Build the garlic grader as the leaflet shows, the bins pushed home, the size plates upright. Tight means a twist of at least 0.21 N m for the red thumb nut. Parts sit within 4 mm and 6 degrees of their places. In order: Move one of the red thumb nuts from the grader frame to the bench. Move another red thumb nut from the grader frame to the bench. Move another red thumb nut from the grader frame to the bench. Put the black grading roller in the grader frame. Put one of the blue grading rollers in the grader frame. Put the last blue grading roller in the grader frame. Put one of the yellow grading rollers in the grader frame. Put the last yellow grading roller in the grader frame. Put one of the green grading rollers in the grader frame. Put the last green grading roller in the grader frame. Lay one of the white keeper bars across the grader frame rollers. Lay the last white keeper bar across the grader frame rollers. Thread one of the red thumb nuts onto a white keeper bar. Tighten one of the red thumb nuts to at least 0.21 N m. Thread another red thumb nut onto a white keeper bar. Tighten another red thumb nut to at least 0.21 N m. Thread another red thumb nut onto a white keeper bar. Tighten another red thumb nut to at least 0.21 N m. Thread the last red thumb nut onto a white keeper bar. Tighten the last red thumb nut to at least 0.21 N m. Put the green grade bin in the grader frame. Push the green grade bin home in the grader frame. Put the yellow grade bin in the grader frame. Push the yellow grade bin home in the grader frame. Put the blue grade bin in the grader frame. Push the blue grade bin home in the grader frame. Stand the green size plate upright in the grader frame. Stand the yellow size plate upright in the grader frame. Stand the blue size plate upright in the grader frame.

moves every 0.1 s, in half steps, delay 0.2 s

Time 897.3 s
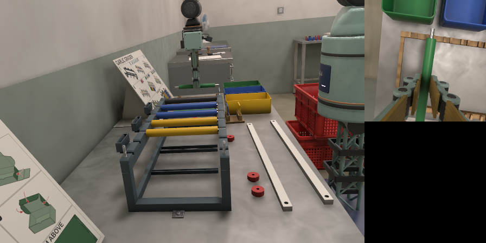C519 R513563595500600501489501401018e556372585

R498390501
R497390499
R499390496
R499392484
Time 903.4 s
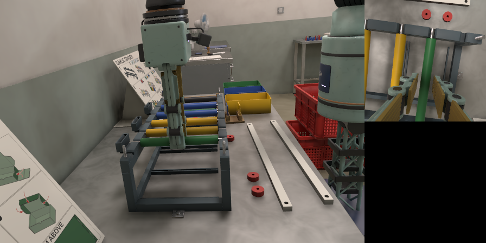C519 R493555400500600500489500401032e567404464

R505440550
R507458580500500500500
R509478601
R510496612
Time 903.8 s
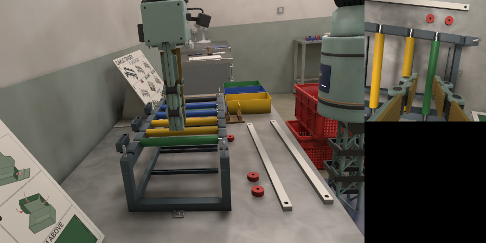C519 R494544406500600500489500401032e570394469

R510500612
R511502611
R511502611
R511504611
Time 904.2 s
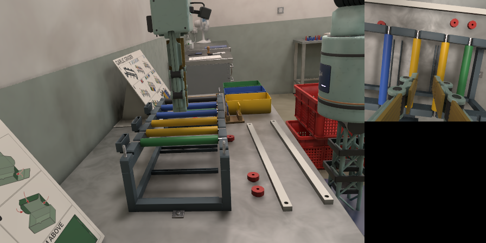C519 R496541428499600499489499401032e571381482

R510506612
R510506612
R510506612
R509508611
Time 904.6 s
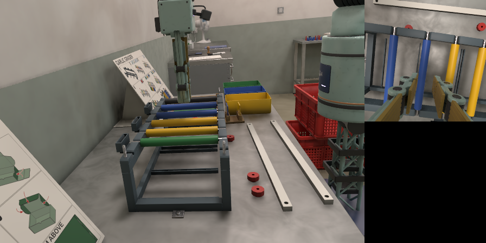C519 R498542451499600499489498401032e570373495

R510508612
R511510611
R511510611
R510514610
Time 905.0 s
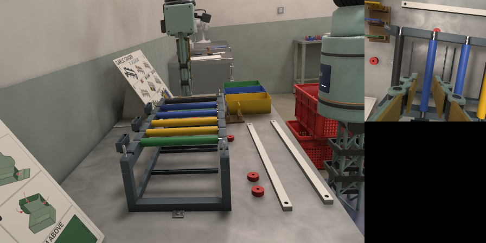C519 R501544475499600499489499401032e569367508

R510516610
R510518610
R510520610
R509526608
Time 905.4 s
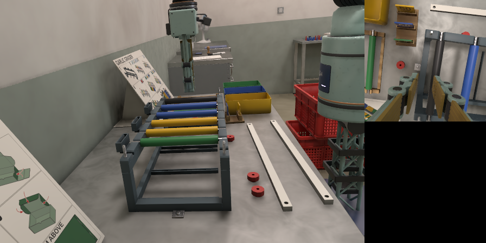C519 R503546499499600499489499401032e566364521

R510532605
R508540604
R508548596
R507556578
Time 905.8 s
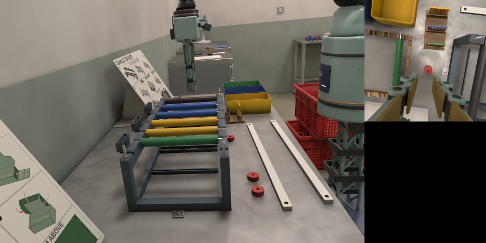C519 R505552522500600499489499401032e562365535

R505560557
R503554532
R500540514
R501520502
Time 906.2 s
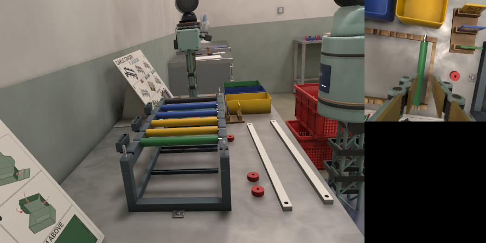C519 R507563539500600499489499401032e555371545

R500506500
hold
hold
R497516499
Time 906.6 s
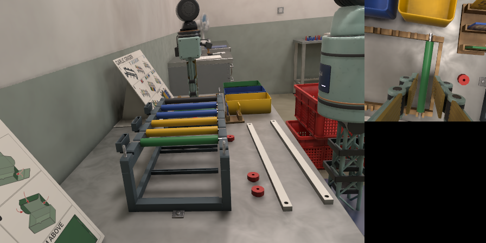C519 R507569541500600500489500401032e551375546

R497532499
R497542499
R500540500
R500534500
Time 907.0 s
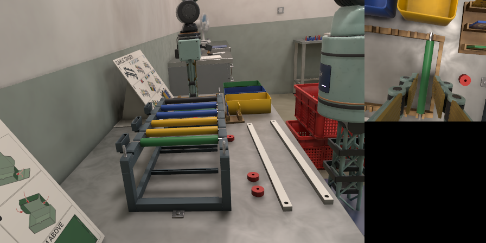C519 R507572541500600500489500401032e550377545

R501528502
R501518502
R500508500
hold
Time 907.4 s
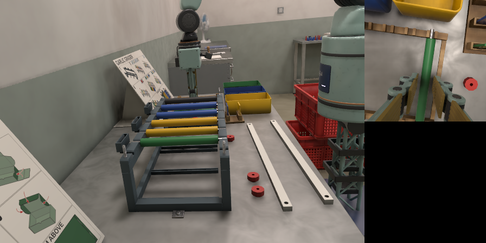C519 R507579541500600500489500401032e545383545

hold
R500500500500500500479
hold
hold
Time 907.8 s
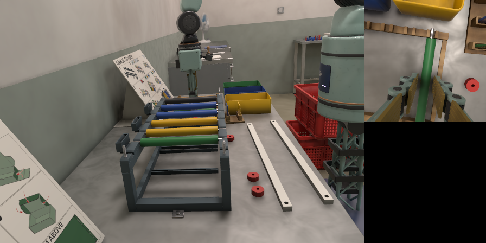C519 R507580541500600500489500401032e544384545

hold
hold
hold
hold
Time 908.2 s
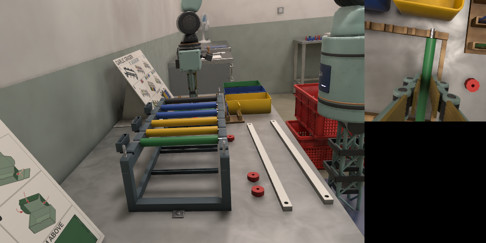C519 R507580541500600500489500401018e544384545

hold
R500478500
R500450500
R503416501
R500398500
R500388500
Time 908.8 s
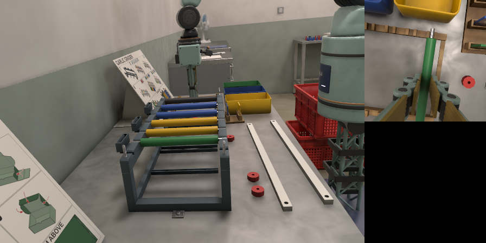C519 R507573541500600500489500401018e547380545

R500386500
R500386500
R500386500
R499386498
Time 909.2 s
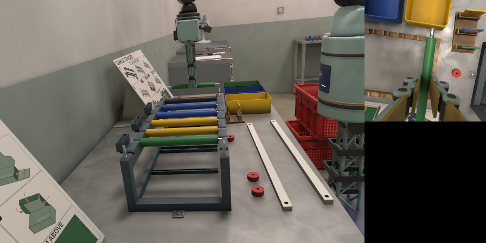C519 R507550541499600500489500401018e562364546

R497388492
R497390478
R495398462
R493418434
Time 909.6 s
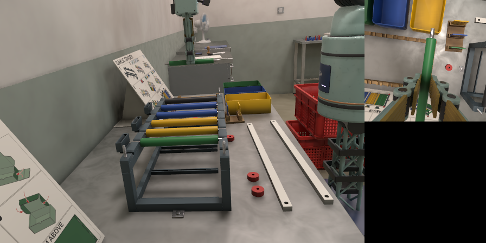C519 R507526540499600500489500401018e577350548

R490444412
R488474394
R489500389
R489518389
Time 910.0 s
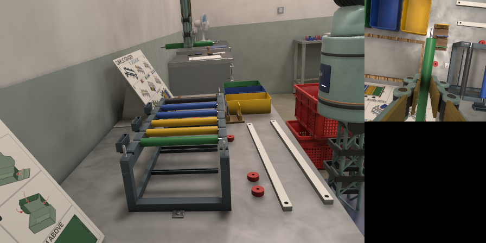C519 R505510525500600501489501401018e587343542

R489526389
R489530389
R489532389
R489530389
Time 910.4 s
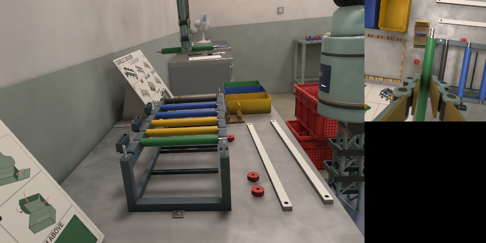C519 R503514501501600502489502401018e584347529

R490530388
R490530388
R490530390
R487530390
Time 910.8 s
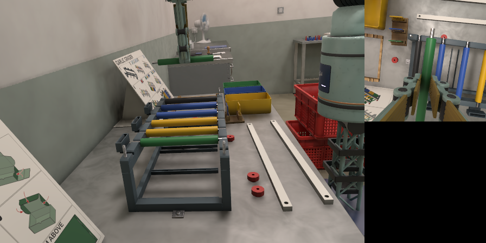C519 R501520478501600502489502401018e580355515

R489530389
R489530389
R489530389
R487530390
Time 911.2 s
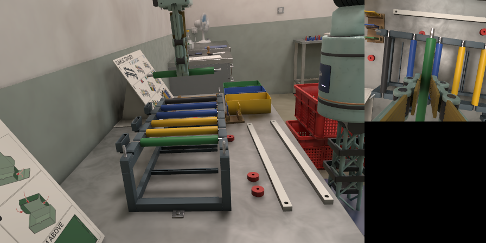C519 R498526455501600502489502401018e576364501

R490530390
R489530389
R489532389
R489532389
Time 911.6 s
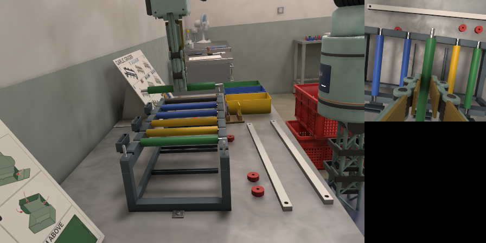C519 R496532432501600502489502401018e573375486

R490532390
R487532390
R488534391
R489534403
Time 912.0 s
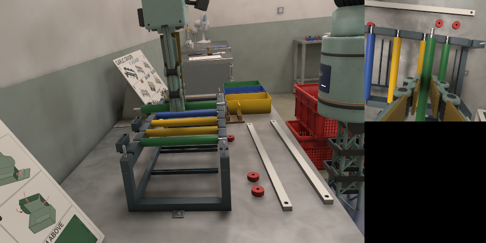C519 R494538408501600502489502401018e571390472

R491532416
R492530440
R495526462
R496516483
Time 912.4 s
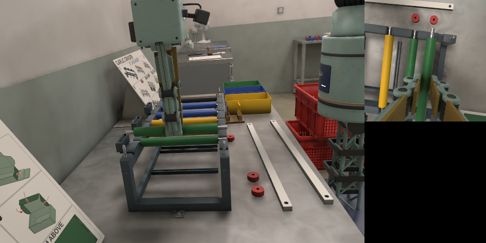C519 R492545389501600502489502401018e569406460

hold
hold
hold
R500514500
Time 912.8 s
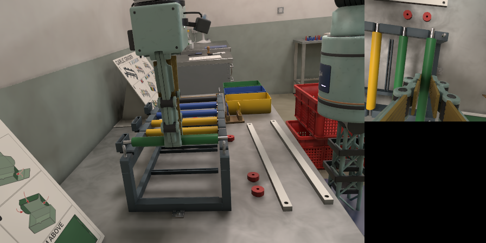C519 R492548386500600500489500401018e569410457

R500528500
R499534498
R500526500
R500516500
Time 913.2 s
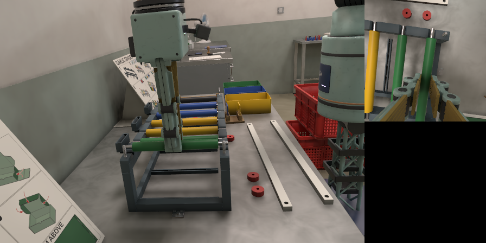C519 R492551385500600500489500401018e568412457

R500508500498500501513
hold
R500500500500500500500
hold
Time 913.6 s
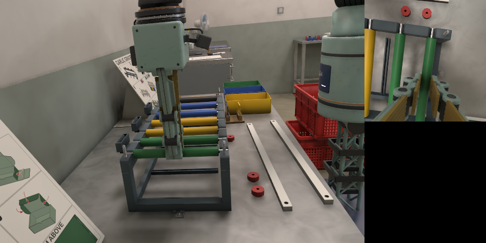C519 R492555385500600500489500401018e568414456

hold
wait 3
R500476500
R505454504500504500500
R529448528500522500500
